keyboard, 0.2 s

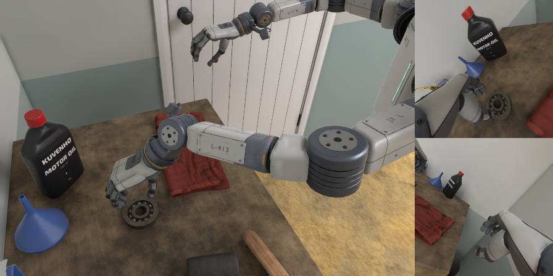R -10 514 932, -48 87 -14, -83 -50 -24, 36, tips 15 21 124, 21 72 125, 4 72 126, -12 73 122, -27 75 110. L -154 577 449, -1 100 0, 100 1 1, 42, tips 15 -19 125, 21 -76 126, 4 -75 126, -13 -76 122, -27 -78 110. Camera 661, 0 67 74, 100 0 0

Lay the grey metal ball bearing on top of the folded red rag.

L> f18 s1 z51 thumb 0 20 -1 index 0 -17 0 middle 0 -20 0 ring 1 -13 0 little 0 -14 -5
